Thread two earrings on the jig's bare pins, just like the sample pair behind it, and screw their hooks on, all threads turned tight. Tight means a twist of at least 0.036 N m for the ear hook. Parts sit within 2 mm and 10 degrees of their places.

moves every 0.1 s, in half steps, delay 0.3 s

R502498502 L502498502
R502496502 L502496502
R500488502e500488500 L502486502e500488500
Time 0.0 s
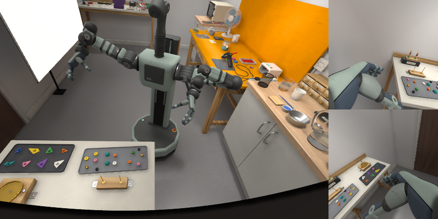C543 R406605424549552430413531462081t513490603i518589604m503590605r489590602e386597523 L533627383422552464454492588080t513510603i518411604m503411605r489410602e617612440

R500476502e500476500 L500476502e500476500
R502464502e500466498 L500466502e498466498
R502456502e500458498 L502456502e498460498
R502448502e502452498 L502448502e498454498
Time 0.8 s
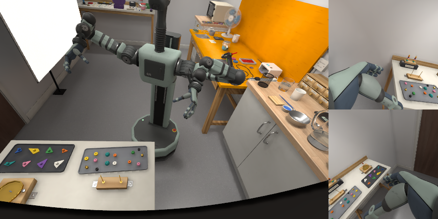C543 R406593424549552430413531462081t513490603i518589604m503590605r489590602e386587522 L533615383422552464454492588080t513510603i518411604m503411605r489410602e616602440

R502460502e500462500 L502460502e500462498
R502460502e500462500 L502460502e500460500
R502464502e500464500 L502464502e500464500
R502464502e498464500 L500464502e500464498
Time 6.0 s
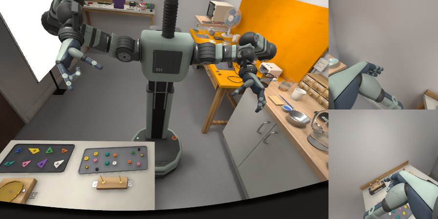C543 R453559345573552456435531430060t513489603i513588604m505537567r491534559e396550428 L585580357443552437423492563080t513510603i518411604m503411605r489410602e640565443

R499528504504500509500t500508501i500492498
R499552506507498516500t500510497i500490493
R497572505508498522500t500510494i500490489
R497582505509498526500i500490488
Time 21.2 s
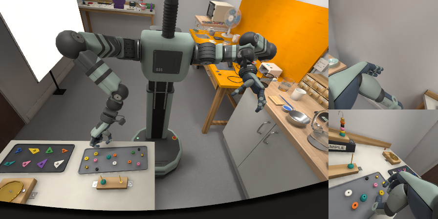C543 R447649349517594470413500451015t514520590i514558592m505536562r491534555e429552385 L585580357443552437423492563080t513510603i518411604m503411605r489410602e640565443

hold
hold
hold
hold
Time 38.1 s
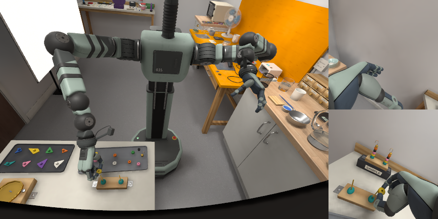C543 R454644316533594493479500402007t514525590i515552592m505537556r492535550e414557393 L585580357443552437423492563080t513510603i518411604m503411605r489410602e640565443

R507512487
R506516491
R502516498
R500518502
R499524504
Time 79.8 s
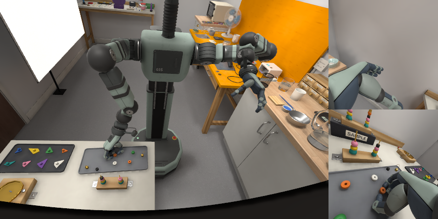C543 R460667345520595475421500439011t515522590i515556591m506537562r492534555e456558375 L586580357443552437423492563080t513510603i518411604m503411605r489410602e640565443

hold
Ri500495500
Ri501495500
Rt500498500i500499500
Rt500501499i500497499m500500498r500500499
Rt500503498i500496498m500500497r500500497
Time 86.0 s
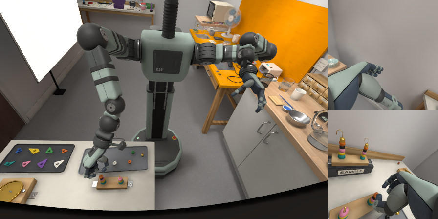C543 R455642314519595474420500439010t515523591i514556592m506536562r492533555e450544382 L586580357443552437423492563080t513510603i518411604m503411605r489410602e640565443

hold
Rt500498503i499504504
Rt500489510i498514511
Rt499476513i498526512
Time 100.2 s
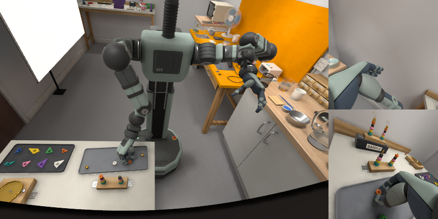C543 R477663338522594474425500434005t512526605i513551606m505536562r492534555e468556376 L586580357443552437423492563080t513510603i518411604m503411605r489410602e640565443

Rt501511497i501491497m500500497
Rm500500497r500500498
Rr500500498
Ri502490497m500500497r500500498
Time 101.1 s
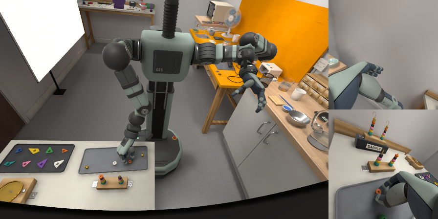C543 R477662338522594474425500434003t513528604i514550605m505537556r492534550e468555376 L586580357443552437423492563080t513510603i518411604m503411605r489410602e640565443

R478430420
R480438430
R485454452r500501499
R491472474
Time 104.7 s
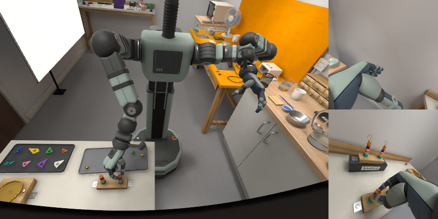C543 R472647315522594474425500434006t513527604i514551605m505538553r492537547e460547379 L586580357443552437423492563080t513510603i518411604m503411605r489410602e640565443

Rt500496500i500503500
Rt500497500i500503500m500500502r500499501
Rt500499500i499502500m500499505r500499504
Rm500498506r500498506
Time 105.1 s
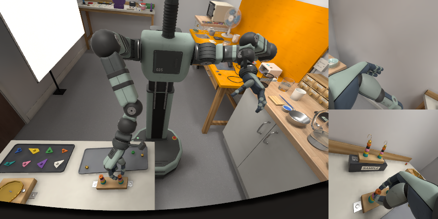C543 R472647315522594474425500434008t513525604i514554606m505538553r492537547e460547379 L586580357443552437423492563080t513510603i518411604m503411605r489410602e640565443

Rm500499506r500498506
R497494504t500499501m500499503r500499504
R495474503m500500502r500499503
R486456507502502500500m500500502
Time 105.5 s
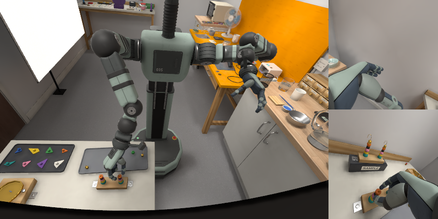C543 R472647315522594474425500434011t513523604i513556606m506536558r492535552e460547379 L586580357443552437423492563080t513510603i518411604m503411605r489410602e640565443

R452468523509508506500r500500501
R414490540518512514500
R395516546523516517500m500501501
R395532546523516517500
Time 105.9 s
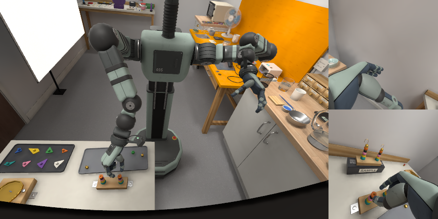C543 R470641316521595475424500435011t513522605i513556606m506536561r492533555e459544381 L586580357443552437423492563080t513510603i518411604m503411605r489410602e640565443

R399546543521516515500
R408550538520514512500
R428544532516510510500
R452530523511508506500
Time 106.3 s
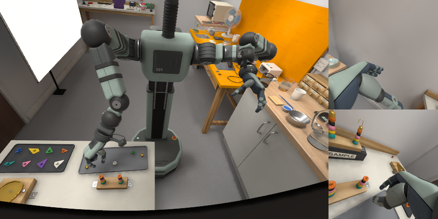C543 R447646326507599489417500444012t513522605i513556606m506537562r492534555e453542382 L586580357443552437423492563080t513510603i518411604m503411605r489410602e640565443

R477514514
hold
R500498502
hold
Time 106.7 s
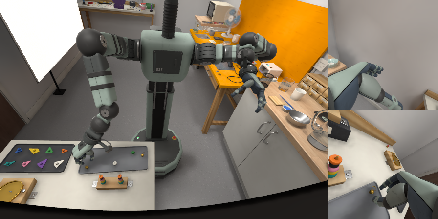C543 R434654332501600500413500451012t513522605i513556606m506537562r492534555e449548380 L585580357443552437423492563080t513510603i518411604m503411605r489410602e640565443

hold
hold
R500498500
hold
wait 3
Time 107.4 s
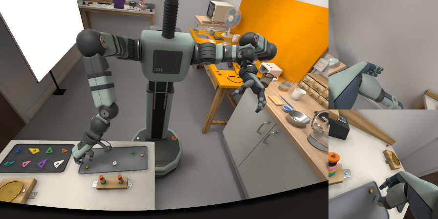C543 R433654332500600500413500451012t513522605i513556606m506537562r492534555e449548380 L586580357443552437423492563080t513510603i518411604m503411605r489410602e640565443

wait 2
R495512495t500502500i500498500
R492524488
R494530491
R496530497
R497526504
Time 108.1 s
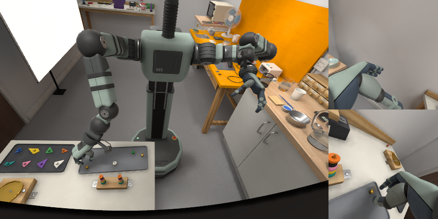C543 R433655332500600500413500451012t513522605i513556606m506537562r492534555e449549379 L586580357443552437423492563080t513510603i518411604m503411605r489410602e640565443

R499516504
R500508502
hold
hold
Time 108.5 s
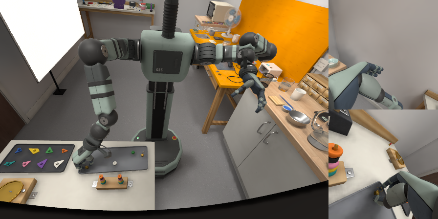C543 R433662330500600500413500451009t513524605i513554606m506537562r492534555e450555377 L586581357443552437423492563080t513510603i518411604m503411605r489410602e640565443

Rt500503500i500498500
Rt499506500i500494500
hold
Rt500506500i501494500
Rt500503499
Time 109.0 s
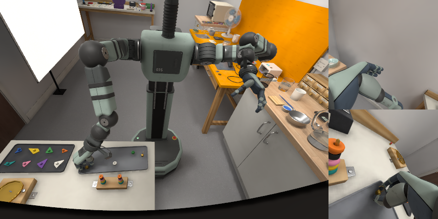C543 R433663330500600500413500451008t513525605i513554606m506537562r492534555e450556377 L586580357443552437423492563080t513510603i518411604m503411605r489410602e640565443

Rt501506498i501494498
Rt501510496i502489496m500500498r500500498
Rt501513496i502487495m500500497
Rt501509497i501491497r500500497
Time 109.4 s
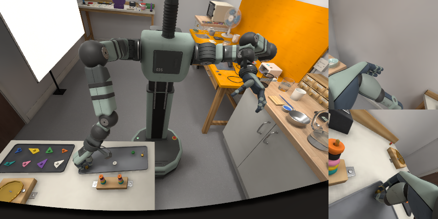C543 R433663330500600500413500451002t512529605i513550606m506537562r492534555e450556377 L586580357443552437423492563080t513510603i518411604m503411605r489410602e640565443

Rt501505498i501495498m500500497
Rr500500498
Rm500500497r500500498
Rt501506499
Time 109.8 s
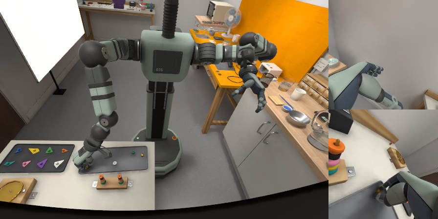C543 R433663330500600500413500451001t512530604i513549606m506537559r492534553e450556377 L586580357443552437423492563080t513510603i518411604m503411605r489410602e640565443

R498496502
R500476502500498500500r500501499
R502454500500492500500
R509436496500472500500
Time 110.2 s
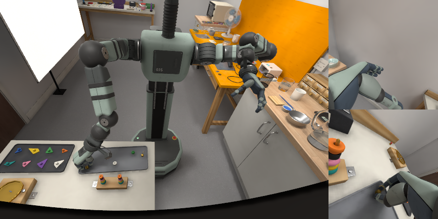C543 R433663330500600500413500451001t513529604i514549605m506537556r492534551e450556377 L586580357443552437423492563080t513510603i518411604m503411605r489410602e640565443

R516426491500450500500e474436536
R517424487498442500500
R517430487498440500500
R519446486500438500500
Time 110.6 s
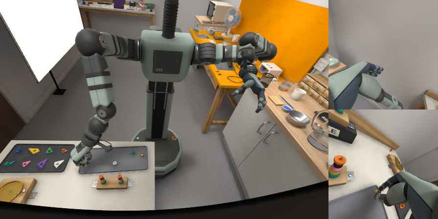C543 R434652329500600500421500438001t513529605i514549605m506537556r492535550e448548380 L586580357443552437423492563080t513510603i518411604m503411605r489410602e640565443

R521466486500438500500
R519480486500436500500
R519490486500436500500
R519496488498438500500
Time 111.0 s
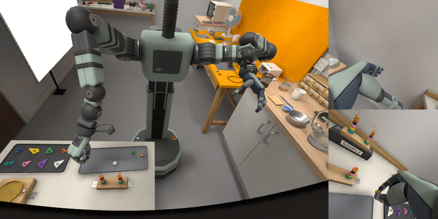C543 R439639326500600500456500410001t513529605i514549605m506537556r492535550e441536389 L586580357443552437423492563080t513510603i518411604m503411605r489410602e640565443

R519498488498438500500
R519500488500438498500
R519500486500438500500
R521502486498438500500
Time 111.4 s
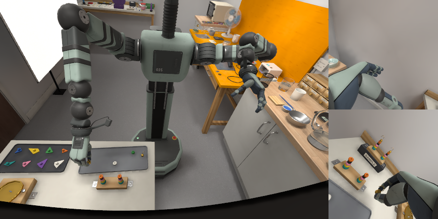C543 R443637323500600500502500400001t513529605i514549605m506537556r492535550e433535393 L585580357443552437423492563080t513510603i518411604m503411605r489410602e640565443

R521502488498438500500
R519500488500438500500
R519500488500438500500
R519500488500438500500
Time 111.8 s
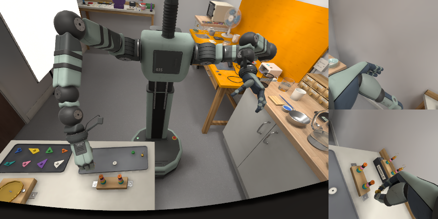C543 R448638319500600500547500412001t513529605i514549605m506537556r492535550e430540391 L586580357443552437423492563080t513510603i518411604m503411605r489410602e640565443

R519500488500440500500t502507498i500494498
R518500490500446498500t502506498
R516500491500452498500i500495499
R509500498500472500500
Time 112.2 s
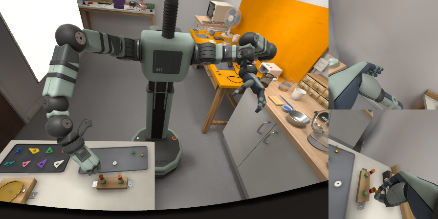C543 R452638316499600500582500443001t513529605i514549605m506537556r492535550e430548386 L585580357443552437423492563080t513510603i518411604m503411605r489410602e640565443

Rt500506498
Rt500505499i501493498
R500498502
hold
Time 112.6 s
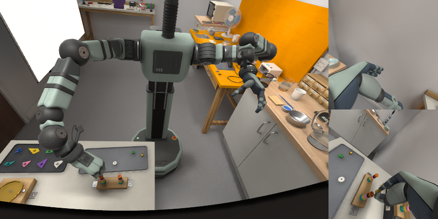C543 R455638314500600500595500469001t514530604i513550606m506537556r492535550e432558381 L585580357443552437423492563080t513510603i518411604m503411605r489410602e640565443

hold
hold
hold
hold
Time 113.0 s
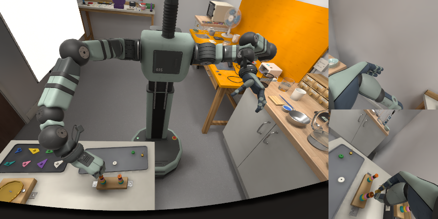C543 R455638314500600500595500469001t514529605i513549606m506537556r492535550e432558381 L586580357443552437423492563080t513510603i518411604m503411605r489410602e640565443

hold
hold
R499498504
Rt499506498i501494498
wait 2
R500510502498496500500
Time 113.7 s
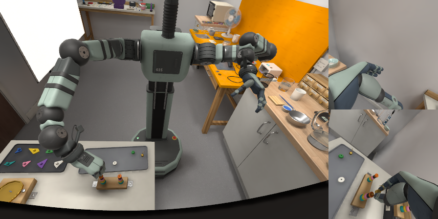C543 R455638314500600500595500468001t514529605i513549606m506537556r492535550e432558381 L585580357443552437423492563080t513510603i518411604m503411605r489410602e640565443

R502522500498492500500
R502522500500494500500
R500516500
R500512502500498500500
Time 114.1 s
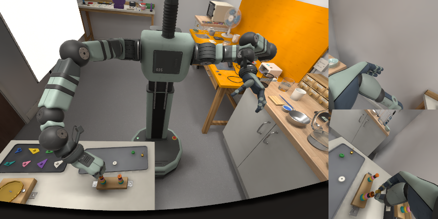C543 R455640314500600500596500470001t512529605i513549606m506537556r492535550e432559381 L586580357443552437423492563080t513510603i518411604m503411605r489410602e640565443

R499510504
R499506504
hold
hold
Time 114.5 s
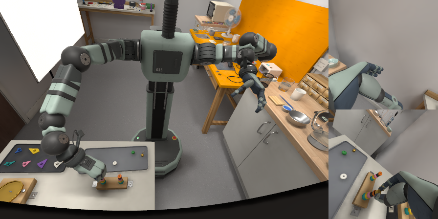C543 R455644313500600500596500473001t512529605i513549606m506537556r492535550e432563380 L585580357443552437423492563080t513510603i518411604m503411605r489410602e640565443

R499500504500514500500
R499500504500530500500
R499498504500548500500
R500500502500560500500
R500500502500564500500
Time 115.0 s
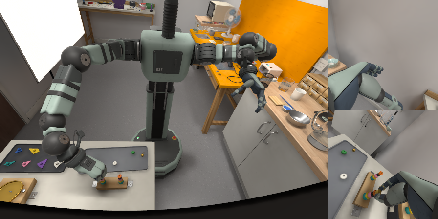C543 R455644313500600500595500469001t512529604i513549605m506537556r492535550e432562380 L585580357443552437423492563080t513510603i518411604m503411605r489410602e640565443

R500498502500560500500e499466514
R500500502500538500500t503506498
hold
hold
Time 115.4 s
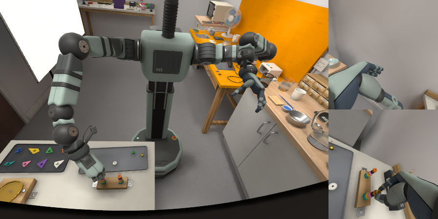C543 R455644314500600500574500433001t512529604i513549605m506537556r492535550e433552383 L585580357443552437423492563080t513510603i518411604m503411605r489410602e640565443

R500498502500500500500
hold
Rt501506499i501495499
R502500502t500502500i500498500
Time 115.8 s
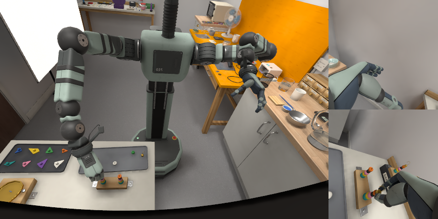C543 R455644314500600500562500421001t513529604i513549605m506537556r492535550e432550384 L585580357443552437423492563080t513510603i518411604m503411605r489410602e640565443

Rt500499500i500501500
hold
Rt501499500
Ri500501500
Rt500497500i499503500
Rt500493500i499507500m500500502r500500502
Rt500490500i500510500r500499503
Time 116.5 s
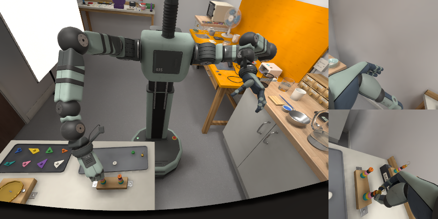C543 R455645314500600500562500421004t513527605i513550606m506537556r492535550e432550384 L585580357443552437423492563080t513510603i518411604m503411605r489410602e640565443

Rt500489500i500512500r500499504
Rt500489500i500512500m500500502r500499503
Rt500489500i500512500m500500504r500500502
Rt500488500i500511500
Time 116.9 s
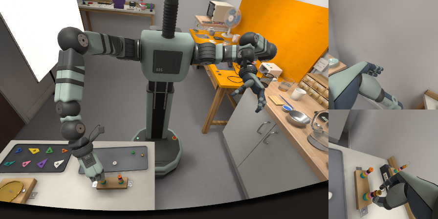C543 R455645314500600500562500421015t513520605i513558606m506537558r492534552e432550384 L586580357443552437423492563080t513510603i518411604m503411605r489410602e640565443

Rt500488500i500511500r500500501
Rt500488500i500511500
Rt500492500
hold
